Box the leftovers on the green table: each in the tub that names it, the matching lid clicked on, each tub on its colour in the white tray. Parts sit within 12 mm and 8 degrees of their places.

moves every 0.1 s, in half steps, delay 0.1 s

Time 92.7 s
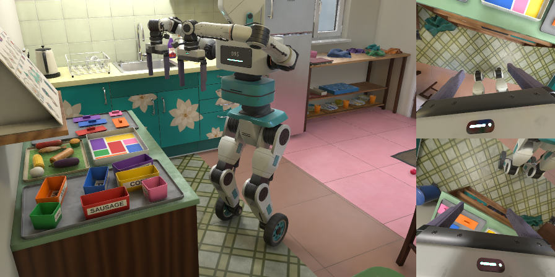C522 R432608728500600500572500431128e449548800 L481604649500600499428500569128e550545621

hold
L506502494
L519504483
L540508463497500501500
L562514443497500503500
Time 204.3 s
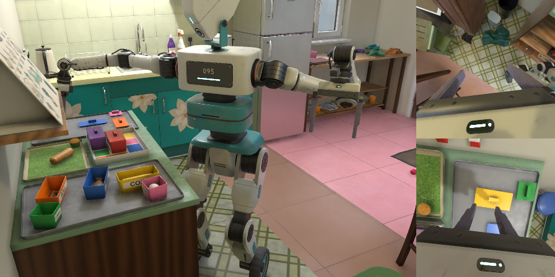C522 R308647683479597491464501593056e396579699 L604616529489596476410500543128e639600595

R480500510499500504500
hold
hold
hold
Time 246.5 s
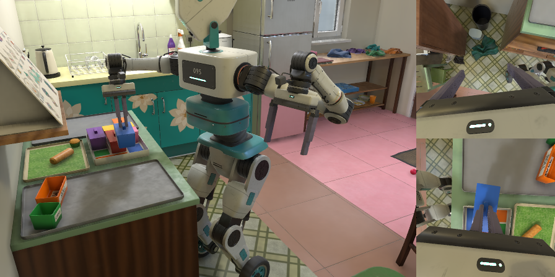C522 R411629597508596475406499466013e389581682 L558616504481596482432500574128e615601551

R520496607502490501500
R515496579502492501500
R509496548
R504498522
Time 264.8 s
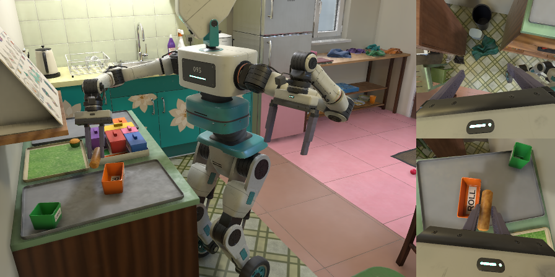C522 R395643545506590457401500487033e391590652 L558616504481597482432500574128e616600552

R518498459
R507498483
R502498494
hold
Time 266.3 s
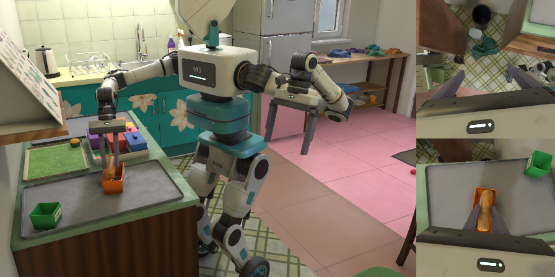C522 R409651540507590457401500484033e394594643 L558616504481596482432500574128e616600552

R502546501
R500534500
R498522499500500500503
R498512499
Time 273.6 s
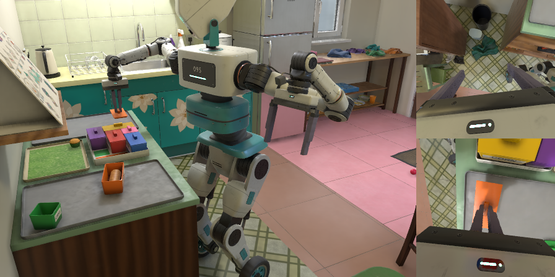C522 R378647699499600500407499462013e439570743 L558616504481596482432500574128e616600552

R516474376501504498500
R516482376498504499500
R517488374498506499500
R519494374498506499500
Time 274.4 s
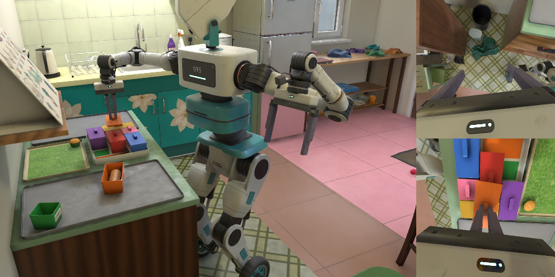C522 R386639645500600501405500470013e403580717 L558616504481597482432500574128e616600552

R517502374498506501500
R519504374498504499500
R519506374498504499500
R517506374498506501500
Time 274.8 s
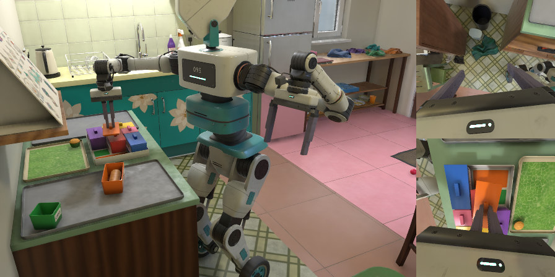C522 R390640618500600501403501474013e391584691 L558616504481597482432500574128e616600552

R517506374498506501500
R517508374499506502500
R517510374
R517510374498504501500
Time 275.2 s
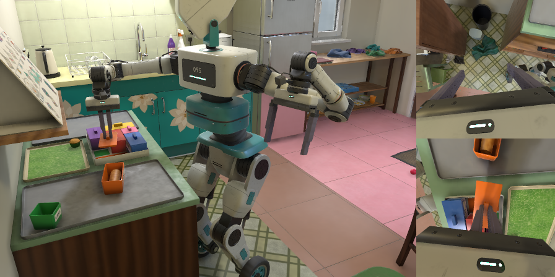C522 R393642590500600501402500479013e389587663 L558616504481597482432500574128e616600552

R516512376498506501500
R516512384498506501500
R513510396
R508508427
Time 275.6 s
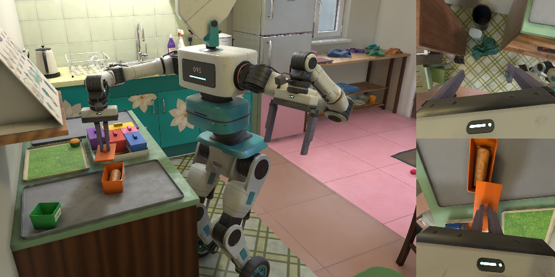C522 R397644563500600502401501483013e396586637 L558616504481597482432500574128e616600552

R504504457
R499502481
R498500493498500499500
hold
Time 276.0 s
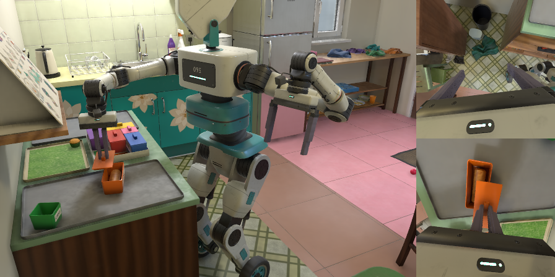C522 R399645552500600501401500483013e402585627 L558616504481597482432500574128e616600552

hold
hold
hold
hold
R511502491
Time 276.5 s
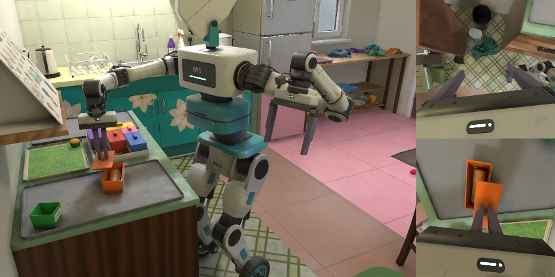C522 R399645552500600500401500483013e402585627 L558616504481597482432500574128e616600552

R523506477
R537508463
R544510454
R538510461
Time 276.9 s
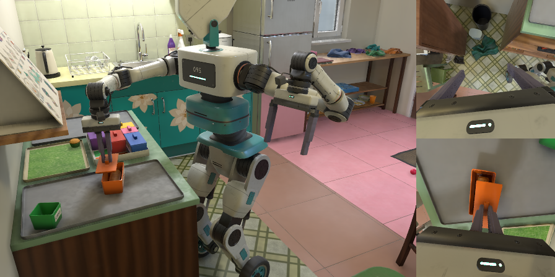C522 R405647546500600500401500483013e405585622 L558616504481597482432500574128e616600552

R526512474
R511516489
R503520497
R501522498
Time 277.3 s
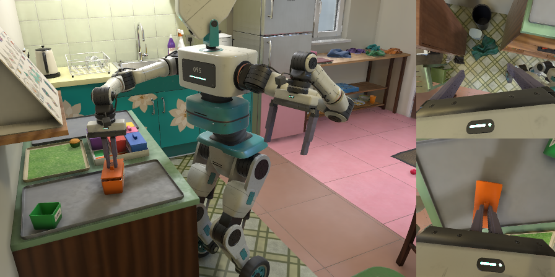C522 R409650542500600500401500483013e410586616 L558616504481597482432500574128e616600552

R500524500
R500528500
R500538500
R500540500
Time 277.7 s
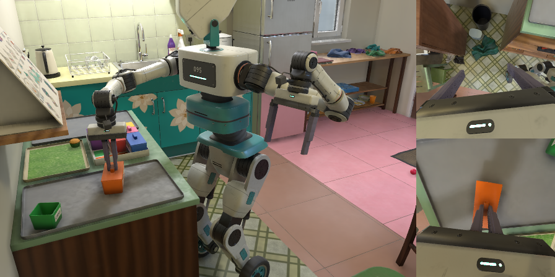C522 R409652541500600500401500483013e410588616 L558616504481596482432500574128e616600552

hold
hold
R500524500
R499504502
R498474516500510500500
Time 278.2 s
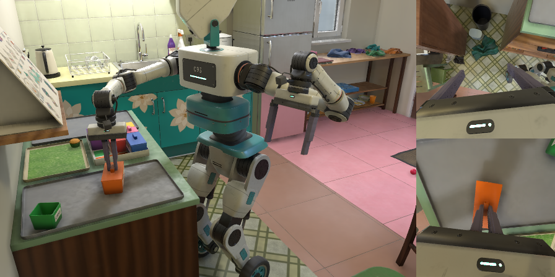C522 R409652541500600500401500483013e411588616 L559616504481596482432500574128e616600552

R492440535500524500500
R485422562498542499500
R478430585501554498500
R475446595501560498500
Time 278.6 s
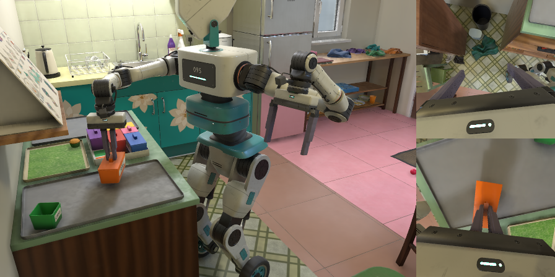C522 R408642549499600499400499501013e404584624 L558616504481597482432500574128e616600552

R475456595502564499500e453474585
R477470595502564499500e459474586
R477480595502564499500e466478592
R475488597502566499500e473482596
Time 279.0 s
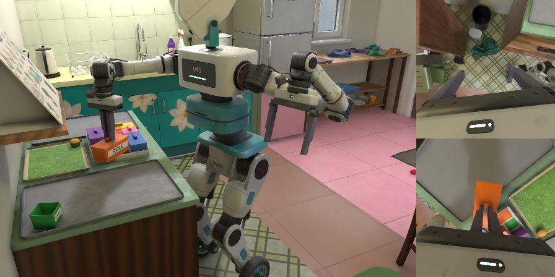C522 R402632569499600499411500546013e393580643 L558616504481596482432500574128e616600552

R475490597501564498500e479484596
R474492592501560498500e487496592
R473492582502554499500
R477494560502538499500
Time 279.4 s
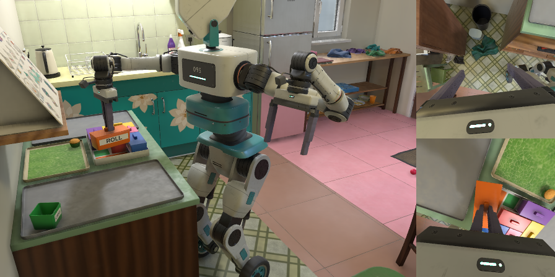C522 R397630590500600499442501582013e388577664 L558616504481596482432500574128e616600552

R481494538502522501500
R489496518
R496498505500502500500
hold
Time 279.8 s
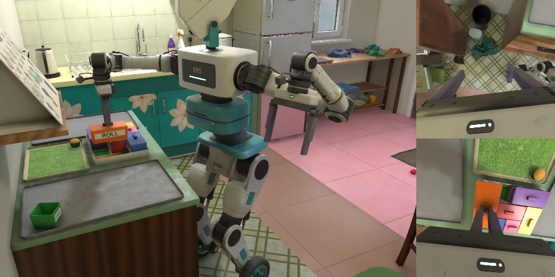C522 R393629599500600500460500591013e388577673 L558616504481597482432500574128e616600552

hold
hold
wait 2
R502514499
R502528499
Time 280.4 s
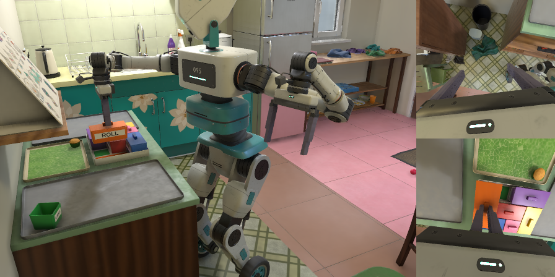C522 R393629599500600500460500591013e388577673 L558616504481597482432500574128e616600552

R502542499
R501548498
R501554498
R500556500
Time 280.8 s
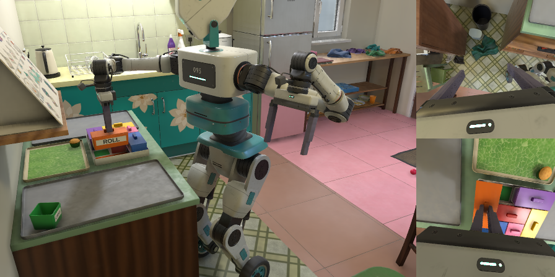C522 R393637599500600500460500591013e388581673 L558616504481597482432500574128e616600552

R500554500
R500550500
R500536500
R500522500
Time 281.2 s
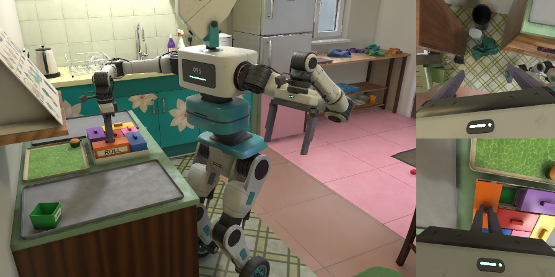C522 R393649599500600500460500591013e388586674 L558616504481597482432500574128e616600552

R500510500
hold
hold
R502506501500500500512
hold
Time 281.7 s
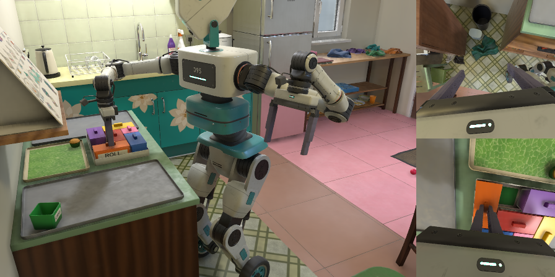C522 R393652599500600500460500591013e388587674 L558616504481596482432500574128e616600552

hold
hold
hold
hold
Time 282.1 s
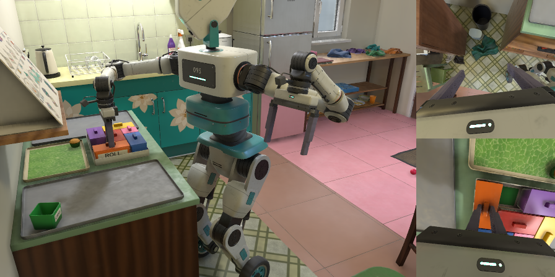C522 R393652599500600500460500591025e388587674 L558616504481597482432500574128e616600552

R500498500
R500486500
R500470500
R500458500
R498456499
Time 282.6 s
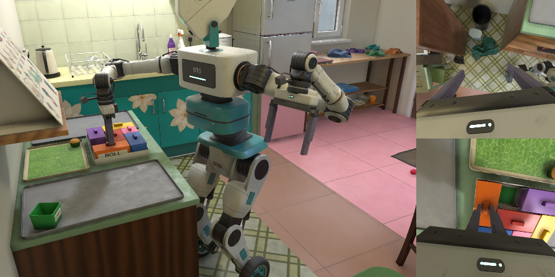C522 R393648599500600500460500591025e388586674 L558616504481597482432500574128e616600552

R500472500
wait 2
R500500500
hold
B500500506
